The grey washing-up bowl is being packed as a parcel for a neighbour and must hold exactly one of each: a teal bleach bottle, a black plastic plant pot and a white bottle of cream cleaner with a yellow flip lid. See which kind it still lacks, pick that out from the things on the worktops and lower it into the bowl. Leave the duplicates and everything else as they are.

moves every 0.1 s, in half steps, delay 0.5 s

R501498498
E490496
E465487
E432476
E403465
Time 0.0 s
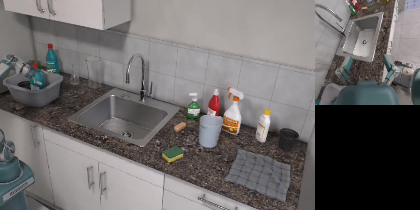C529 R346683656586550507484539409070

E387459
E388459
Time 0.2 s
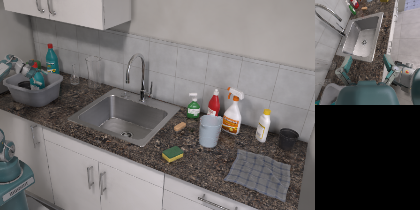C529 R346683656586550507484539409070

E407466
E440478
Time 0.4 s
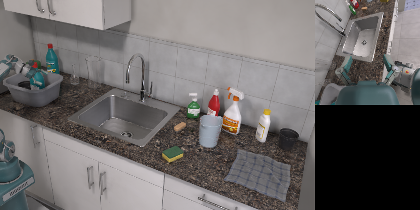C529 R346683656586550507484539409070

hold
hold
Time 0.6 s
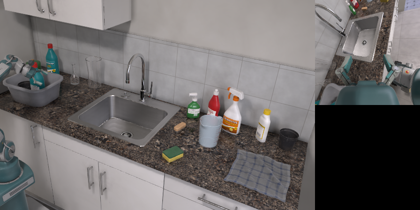C529 R346683656586550507484539409070

hold
hold
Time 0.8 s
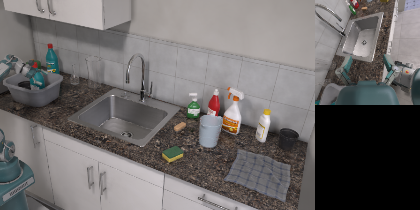C529 R346683656586550507484539409070

hold
hold
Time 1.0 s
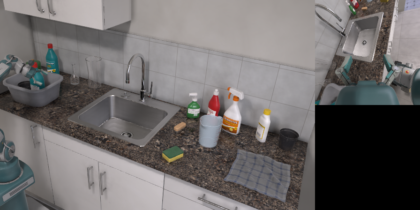C529 R346683656586550507484539409070

hold
B500498500
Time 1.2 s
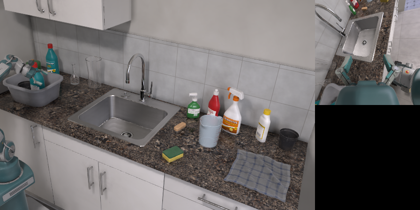C529 R346683656586550507484539409070

B501495500
B501491500
B502486501
B502482501
B503478501
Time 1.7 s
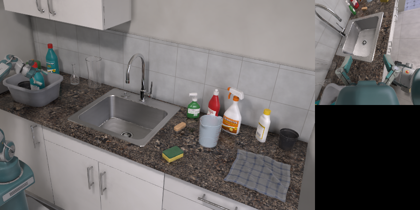C529 R346683656586550507484539409070

B503475501
B503471501
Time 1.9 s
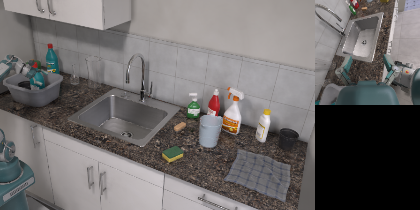C529 R348683656586550507485539409070

B504468501
B505464501
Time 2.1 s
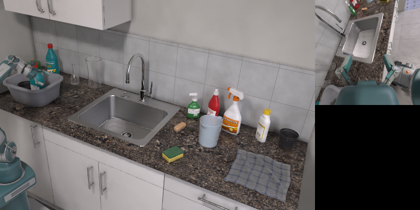C529 R351683654586550507485539409070

B505460502
B505457502
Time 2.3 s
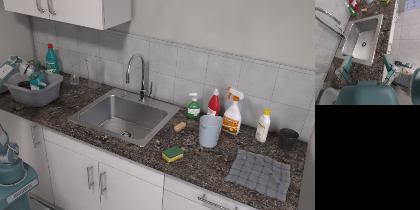C529 R356683651586550507485539409070

B506454502
B506451502
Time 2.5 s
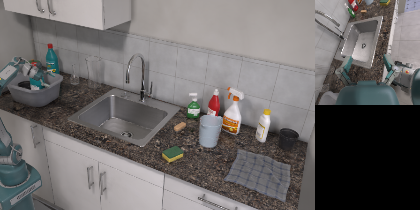C529 R362683648586550507485539409070

B506448502
B506445502
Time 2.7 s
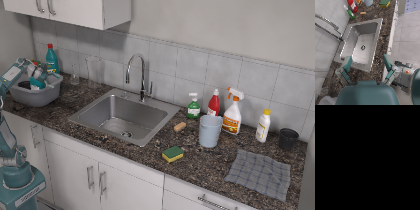C529 R370683645586550508485539409070

B507443502
B508440502
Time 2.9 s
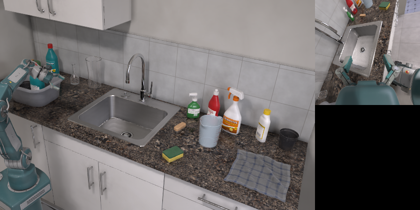C529 R379683640586550508485539409070

B508438503
B508436503
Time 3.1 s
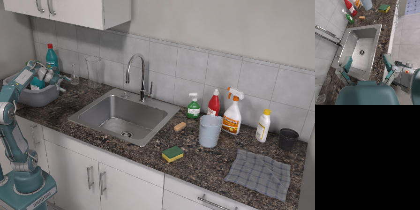C529 R389683635586550508486539409070

B508434503
B508432502
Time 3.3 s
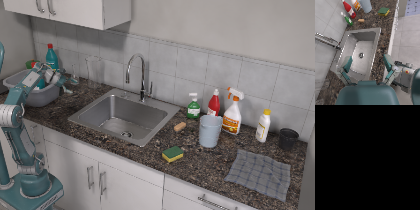C529 R400683630586550508486539409070

B509430503
B509429503
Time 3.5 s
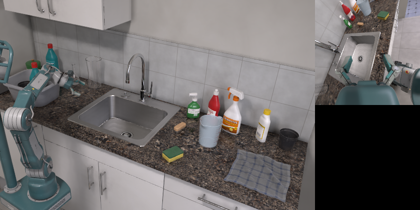C529 R410683626586550509486539409070

B509428503
B509427503
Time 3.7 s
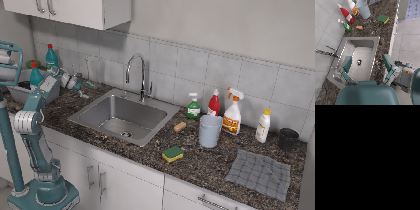C529 R426683618586550509487539409070

B509427503
B509427503
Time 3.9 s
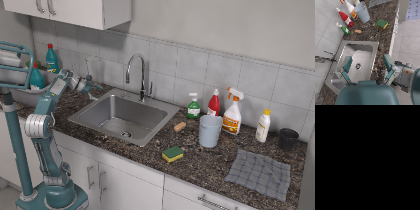C529 R440683612586550510487539409070

B509426503
B510425503
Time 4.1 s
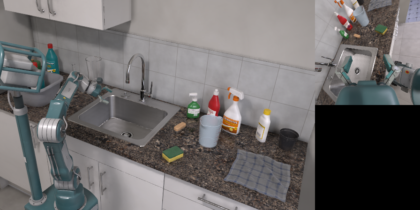C529 R450683607586550510487539409070

B509426503
B509426503
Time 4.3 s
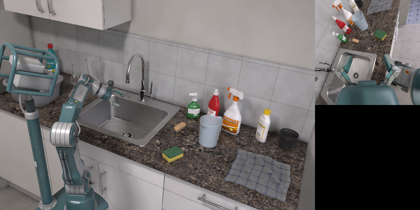C529 R469683599586550510488539409070

B509427502
B509428502
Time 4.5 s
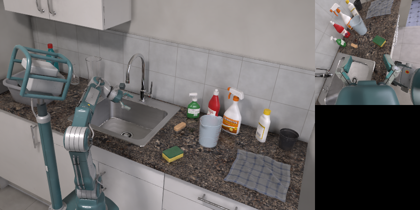C529 R483683593586550511488539409070

B509430503
B509431503
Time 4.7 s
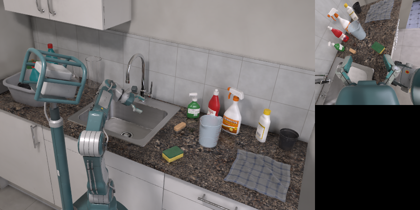C529 R498683587586550511489539409070

B509432503
B508434503
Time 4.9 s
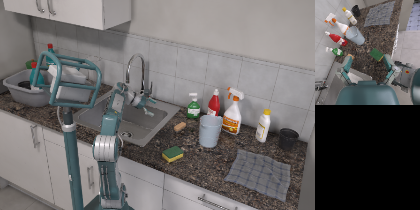C529 R513683580586550511489539409070

B508436503
B508437502
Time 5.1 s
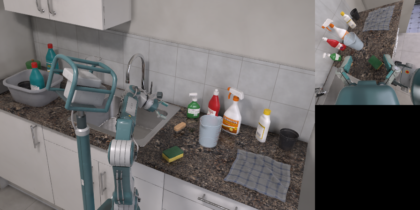C529 R528683574586550512490539409070

B507440502
B507442502
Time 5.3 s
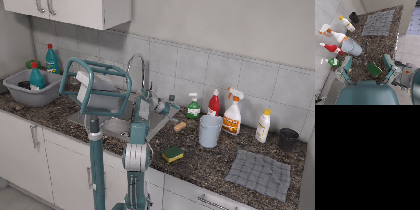C529 R541683569586550512490539409070

B507445502
B507448502
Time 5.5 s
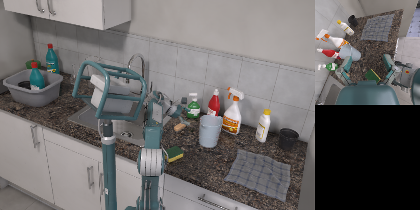C529 R554683563586550513490539409070

B506451502
B505454502
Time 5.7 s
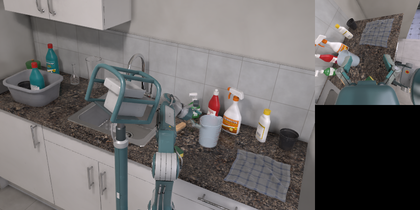C529 R567683558585550513491539409070

B505458502
B505461502
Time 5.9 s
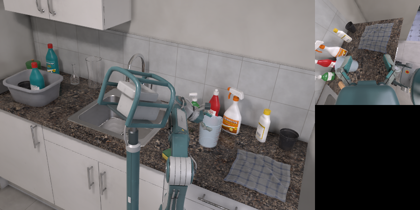C529 R578683553585550513491539409070

B505464502
B504467501
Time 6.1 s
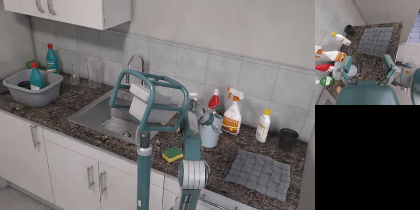C529 R588683549585550513491539408070

B503471501
B503475501
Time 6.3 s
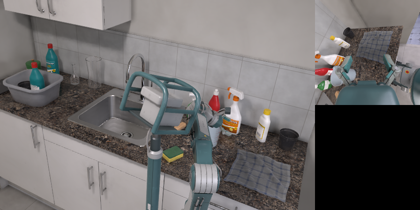C529 R597683546585550514491539408070

B503478501
B502482501
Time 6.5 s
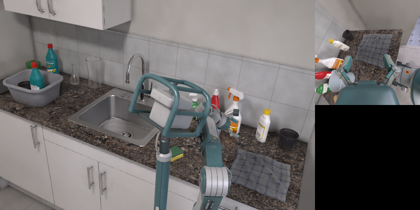C529 R605683543585550514492539408070

B501487500
B501491500
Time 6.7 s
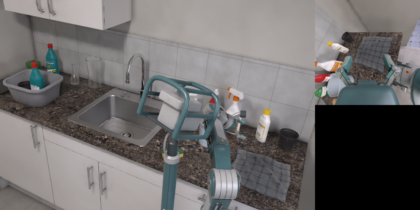C529 R611683541585550514492539408070

B501495500
hold
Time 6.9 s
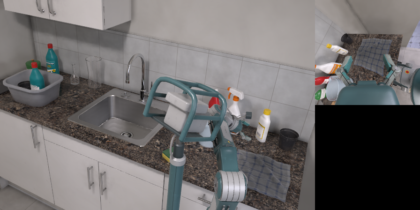C529 R615683539585550514492539408070

hold
R502498510498496499500
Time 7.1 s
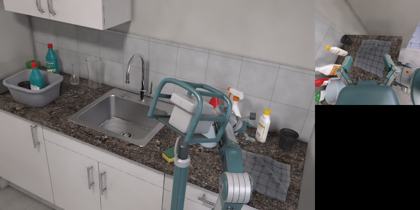C529 R618683537585550514492539408070

R509498523498494499500
R519500542496488499500
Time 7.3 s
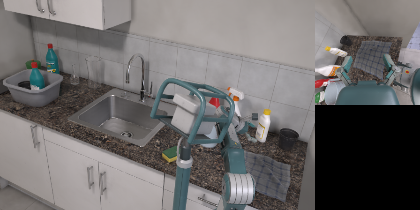C529 R619683537585550514492539408070

R528502560491482498500
R535502576490478497500
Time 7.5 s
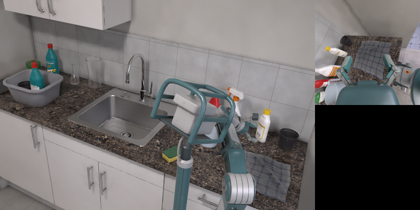C529 R619683537585550514492539408070

R541502589488472495500
R544502594488470495500
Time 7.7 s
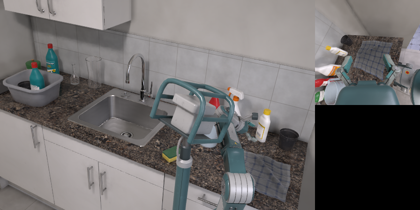C529 R620683540585550516494539408070

R544504597490470494500
R543504596491470495500
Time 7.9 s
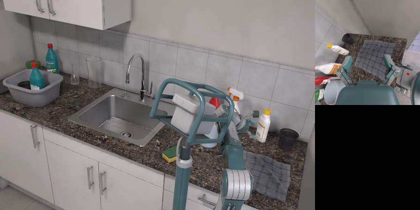C529 R623684546584550520501536407070

R543504596490470497500
R544506594488472495500
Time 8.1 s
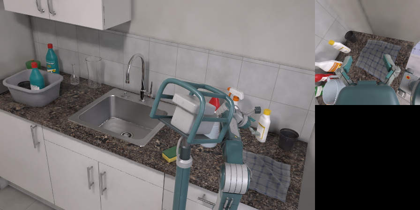C529 R627684556583550526511531406070

R544506594490472494500
R544506594490472494500
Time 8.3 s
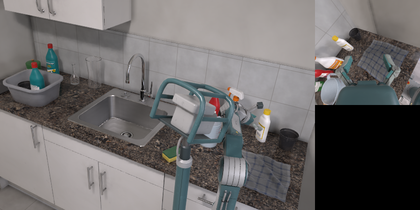C529 R632685567581549533522527406070

R544508594490470494500
R544512594488470495500
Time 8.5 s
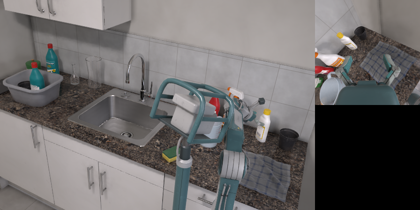C529 R636686578577550539532522408070

R542512590488470495500
R539514585490468494500
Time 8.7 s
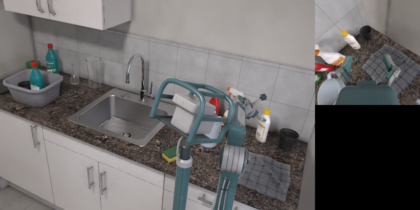C529 R641687589574550545542517411070

R538518576490470494500
R541524573491478495500
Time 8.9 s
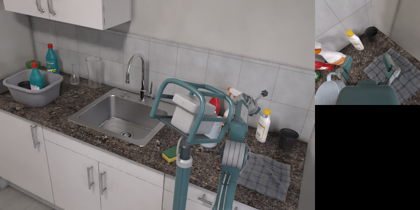C529 R646688600570551550552512415070

R544532573497488497500
R541536563500494500500
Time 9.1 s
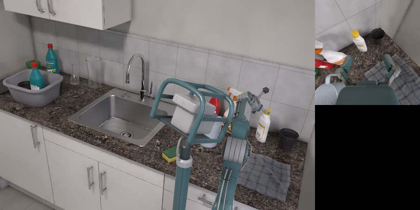C529 R649689608566552554559508419070

R536534548500498500500
R525526529
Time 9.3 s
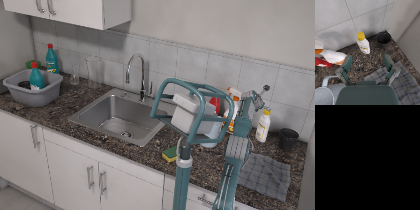C529 R655692619560554560570502428070

R516518516
R507504504
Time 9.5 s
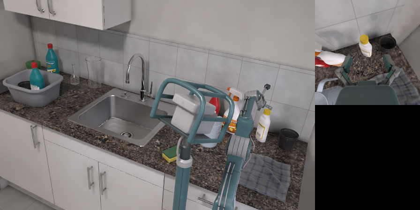C529 R659696628557555561573500432070

R503500500
hold
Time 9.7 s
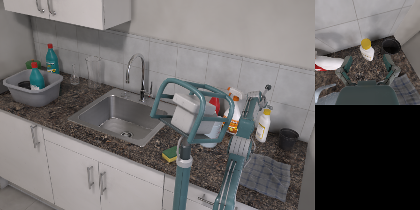C529 R663700634556555562574500432070

hold
hold
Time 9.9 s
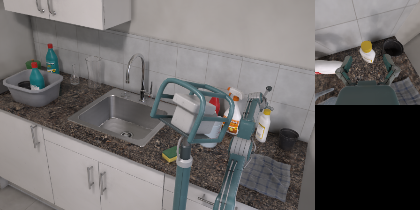C529 R665702636557555562574500432070

hold
R501494493
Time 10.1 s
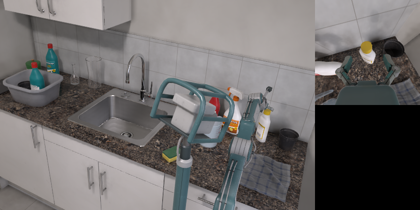C529 R665703636557555562574500432070

R501492493
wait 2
R504502501
R507506504501500498500
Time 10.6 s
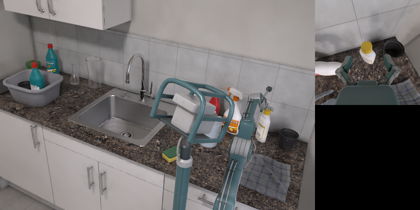C529 R665703636557555562574500432070

R514514512
R517522517
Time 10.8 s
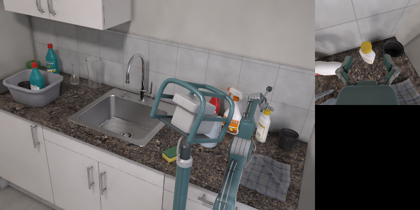C529 R665702636557555562574500432070

R522532524503500500500
R524530525504500498500
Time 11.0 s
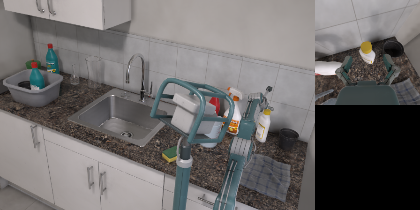C529 R665702636557555562574500432070

R524530525503500497500
R522528524
